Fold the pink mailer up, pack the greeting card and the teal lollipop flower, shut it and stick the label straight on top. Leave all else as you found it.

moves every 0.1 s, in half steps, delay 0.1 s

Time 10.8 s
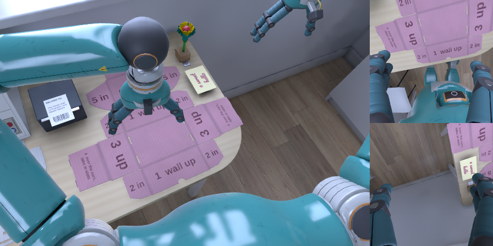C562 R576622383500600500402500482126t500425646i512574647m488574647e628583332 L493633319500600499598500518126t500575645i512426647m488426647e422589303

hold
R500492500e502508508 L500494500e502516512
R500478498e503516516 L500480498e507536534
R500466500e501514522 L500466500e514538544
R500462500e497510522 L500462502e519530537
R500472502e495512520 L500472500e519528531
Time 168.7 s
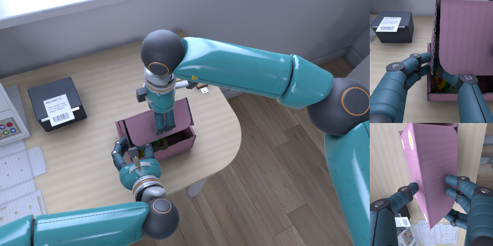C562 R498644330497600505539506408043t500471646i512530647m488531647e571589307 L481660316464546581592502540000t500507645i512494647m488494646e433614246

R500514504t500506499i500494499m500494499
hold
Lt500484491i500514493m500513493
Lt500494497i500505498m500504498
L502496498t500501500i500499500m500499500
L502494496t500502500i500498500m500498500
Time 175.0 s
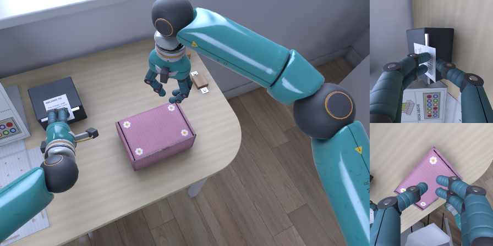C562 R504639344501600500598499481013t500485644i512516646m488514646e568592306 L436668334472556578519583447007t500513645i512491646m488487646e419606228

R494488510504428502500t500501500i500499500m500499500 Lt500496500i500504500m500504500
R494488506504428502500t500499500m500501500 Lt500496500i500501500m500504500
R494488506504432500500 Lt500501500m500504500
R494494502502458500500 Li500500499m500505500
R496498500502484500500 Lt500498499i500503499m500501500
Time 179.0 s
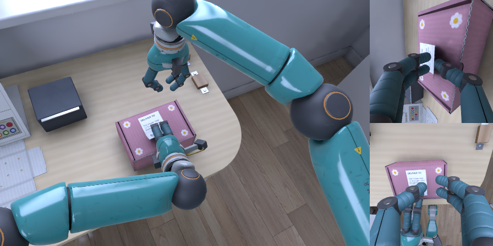C562 R502636346498600504589500545014t500484645i512515646m488515646e566592306 L501661325477561576528579445005t500513645i512491646m488490646e448601255

hold
R475538483
R453576468 Lt500501499
R451588466e480534499
R463578473
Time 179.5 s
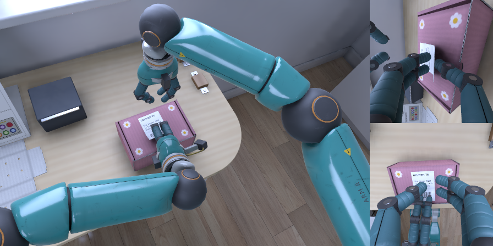C562 R496646342499600504589499545014t500484645i512515646m488515646e564595306 L501661325477561576528579445006t500513645i512491646m488489646e448601255

R477568481
R486558489
R494534494 Lt500499501
R498512498
hold
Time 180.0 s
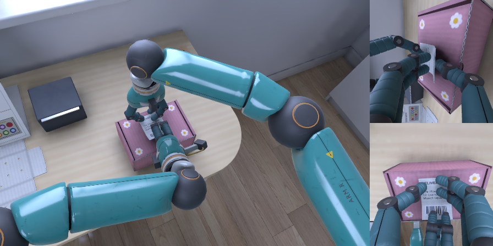C562 R491661338499600504589499545014t500484645i512515646m488515646e561602306 L501661325477561576528579445006t500513645i512491646m488489646e448601255

hold
hold
R500504502
R500510500
R500514500
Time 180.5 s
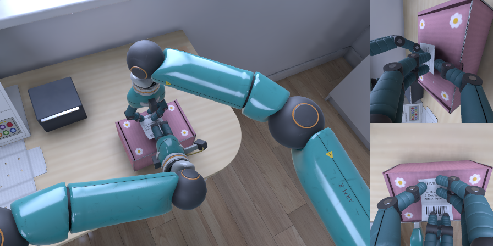C562 R491661338498600504589500545014t500484645i512515646m488515646e561603306 L501661325477561576528579445005t500513645i512491646m488489646e448601255

R500516500t500500501i500500501
R500516500t500501500i500499500m500499500 Lt500500499
Rt500504499i500497499m500497499
R502518500t500505498i500496499m500496499
hold
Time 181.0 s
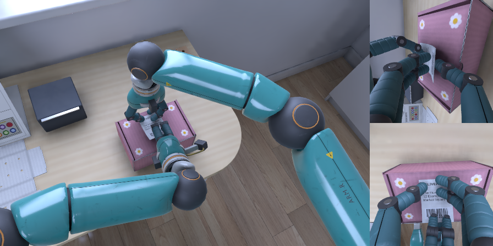C562 R491662338498600504589500545012t500486644i512514646m488514645e561603306 L501661325477561576528579445005t500513645i512491646m488489646e448601255

hold
hold
hold
L500500500t500503501i500495500m500497500
L502500498t500505501i500494500m500496500
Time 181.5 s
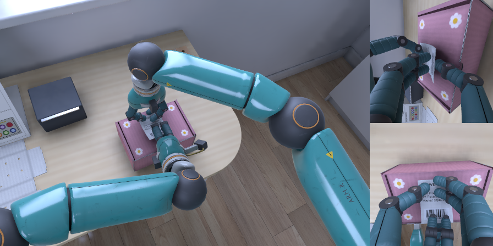C562 R491662338498600504589500545005t500489643i512511645m488512644e561603306 L501661325477561576528579445005t500513644i512491646m488489646e448601255

R500516500 L502500496t500505501
Rt500500501 L502500496t500504500
L504500496t500502500
L504500494
hold
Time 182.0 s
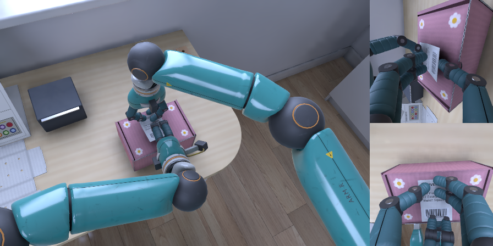C562 R491662338498600504589500545005t500490643i512511645m488512645e561603306 L501661324477561576528579445016t500519646i512485646m488486646e448601255

Rt500498501i500501501m500501501
Rt500497501
Ri500502501m500502501 Lt500499499
Rt500496502
Rm500502502 Lt500498499
Rt500497501
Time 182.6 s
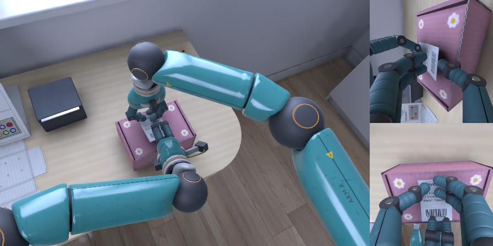C562 R491662338498600504589500545005t500489643i512511645m488511644e561603306 L501661324477561576528579445016t500518646i512485646m488486646e448601255

L500502500t500498500
Rt500497502 L500502500
R500518500t500497502 L502502498
L502500496
hold
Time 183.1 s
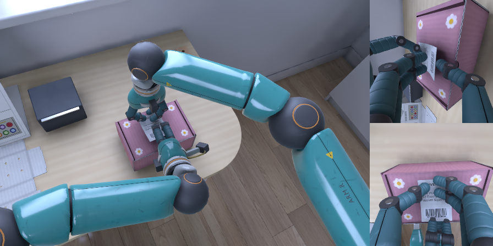C562 R491662338498600504589500545005t500489643i512511645m488511645e561603306 L502661323477561576528579445013t500516645i512485646m488486646e448601255

L500502500
Rt500496502 L500502500
R500518500i500503502
Rm500503502
hold
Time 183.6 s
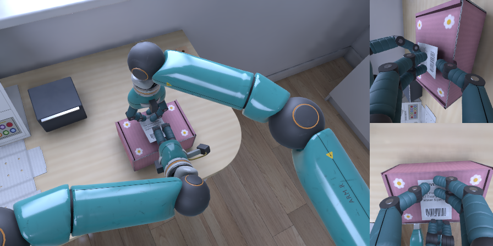C562 R491662338498600504589500545005t500489643i512511645m488511645e561603306 L502661322477561576528579445013t500516645i512485646m488486646e448601255

hold
hold
hold
Rt500495502 L498502504
hold
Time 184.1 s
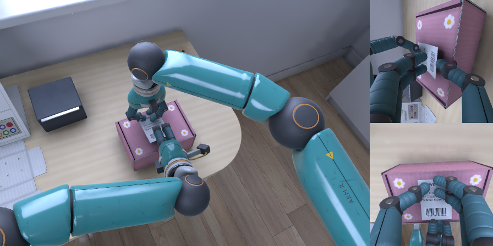C562 R491662338498600504589500545005t500489643i512511645m488511645e561603306 L502661322477561576528579445013t500516645i512485646m488486646e448601255

L498502502
hold
hold
L505500484
L511498464
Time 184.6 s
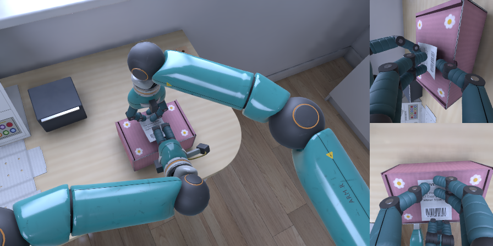C562 R491662338498600504589500545005t500489643i512511645m488511645e561603306 L502661323477561576528579445013t500516645i512485646m488486646e448601255

L502492454498500498500e494484492
R500516500 L484486455494500498500
R500502500 L460478453490500496500
R502486498 L436472456488502496500
R512486494i500503501 L413466463486504501500
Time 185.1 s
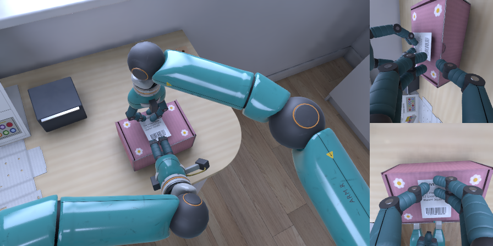C562 R491662338498600504589500545007t500488644i512511646m488512645e561603306 L499658311478564573529576442013t500516645i512485646m488486646e443596251

R522494487i500502500m500502500 L397464470484508503500
R518514489 L387468480484510507500
R508522498 L406476490488508506500e447482416
R502516502 L452490498494504504500e478486459
R500500500 L518506503502498500500e509506518
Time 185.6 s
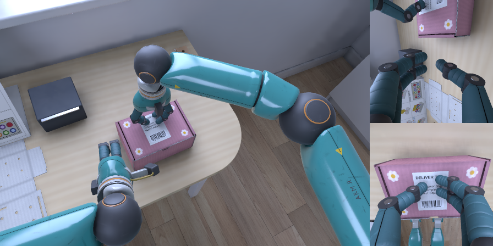C562 R494662336498600504589500545013t500485645i512515646m488515646e566602308 L473649303481573566523569431013t500516645i512485646m488485646e422590227

Rt500499501
hold
hold
hold
R502510502t500499500 L476494497496502502500
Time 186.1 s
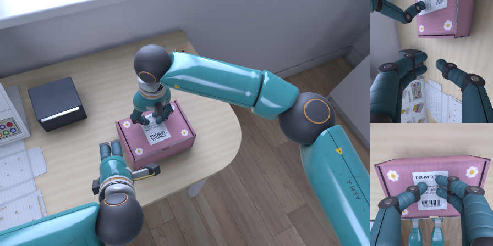C562 R494662336498600504589500545013t500485645i512515646m488515646e566602308 L475650304481572567523569432013t500516645i512485646m488485646e424590229

R504516502 L448488494492506504500
R504516502 L414482493490510506500
R502514502t500498501 L398480498488512508500
R502500502 L430486501492508506500
R504488498i500501501m500500501 L476496501
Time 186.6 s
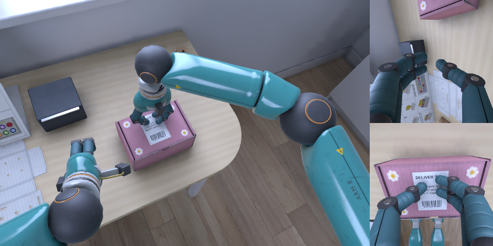C562 R495662336498600504589500545013t500484645i512514646m488515646e566602308 L459646302481576563516565426013t500516645i512485646m488485646e416590215

R505486478
R507494460t500501500
R503514470
R502528490
R500524500
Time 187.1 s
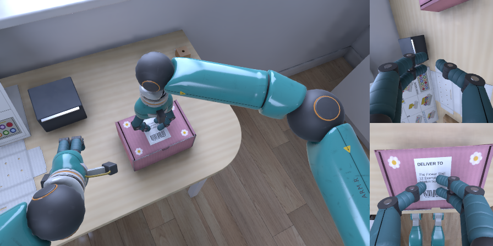C562 R496661331498600504589500545015t500483646i512516647m488515647e569601309 L456646302481576562514564425013t500516645i512485646m488485646e416590213

R500516500
R500502500i500499500
R500490498
R497488482
R495494466
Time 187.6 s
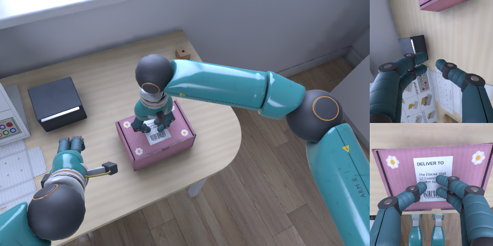C562 R496661331499600504589500545014t500484646i512515647m488515647e569601309 L456646302481576562514564425013t500516645i512485646m488485646e416590213

R495512474
R498526492
R500522500
R500514500
R500502500
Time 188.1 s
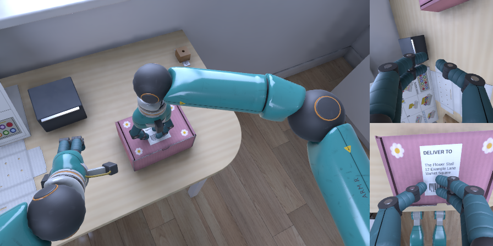C562 R495662326498600504589500545014t500484646i512515647m488515647e569601309 L456646302481576562514565425013t500516645i512485646m488485646e416590213

R502488500
R516486501i500501500
R528494503
R522514503
R508526502
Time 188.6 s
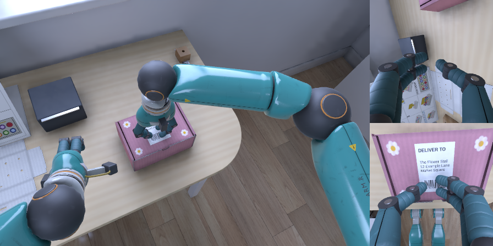C562 R498660326499600504589500545014t500484646i512515647m488515647e573600310 L456646302481576562514564425013t500516645i512485646m488485646e416590213

R500522500
R500518500500500500500
Ri500499500
hold
hold
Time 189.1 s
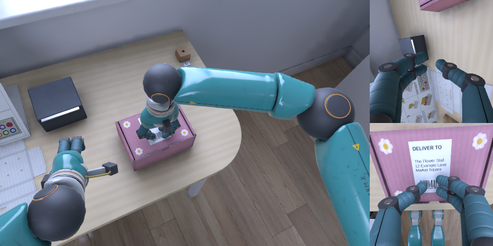C562 R499662326498600504589500545014t500484645i512516647m488515647e574600311 L456646302481576562514564425013t500516645i512485646m488485646e416590213

R500486500t500490500i500509500m500509500 Lt500509500i500491500m500491500
R504456502t500479500i500520500m500520500 Lt500517500i500483500m500482500
R516430505t500473499i500526499m500527499e518462495 Lt500525500i500475500m500475500
R538428509t500474500i500527500m500527500e536456497 Lt500527500i500473500m500473500
R557434516i500518500m500518500 Lt500519500
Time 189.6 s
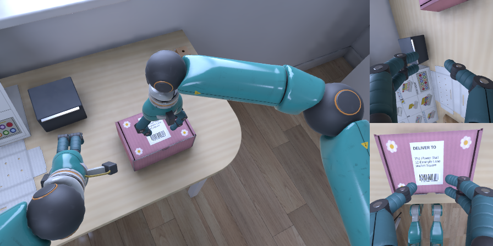C562 R502652327498600504589500545054t500463645i512534647m488535647e576596310 L456646302481576562514564425050t500534645i512468647m488467647e416590213

R567442520
R577448523t500497500
R585452527
R589452529
R583456527
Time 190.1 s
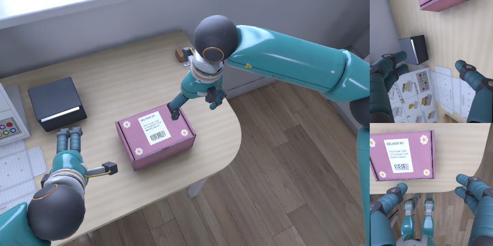C562 R522637333498600504589500545080t500451646i512548647m488548647e593589310 L456646302481576562514564425079t500549645i512452647m488453646e416590213

R551474516 L500500500
R516492505
hold
hold
hold
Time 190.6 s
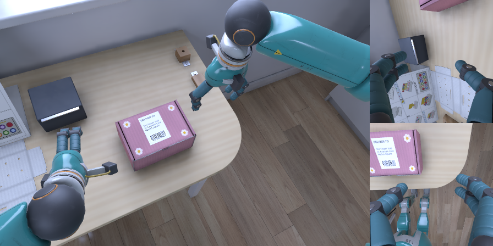C562 R531632336498600504589500546080t500451646i512548647m488548647e602587309 L456646302481576562514564425079t500549645i512452647m488453646e416590213

hold
R500500500
L502500498
hold
hold
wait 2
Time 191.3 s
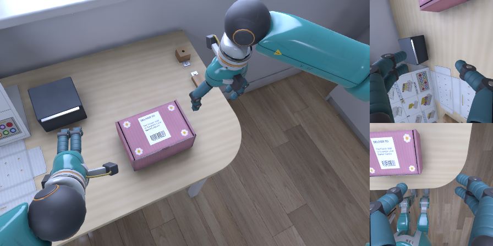C562 R531632336498600504589500545080t500451646i512548647m488548647e602587309 L456646302481576562514564425079t500549645i512452647m488453646e416590213

hold
hold
hold
hold
hold
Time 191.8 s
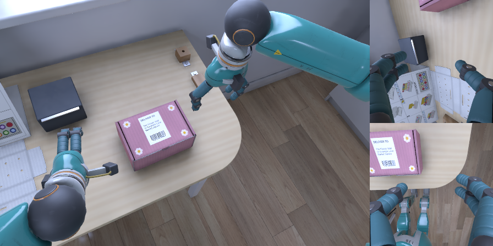C562 R531632336498600504589500545080t500451646i512548647m488548647e602587309 L456646302481576562514564425079t500549645i512452647m488453646e416590213

done
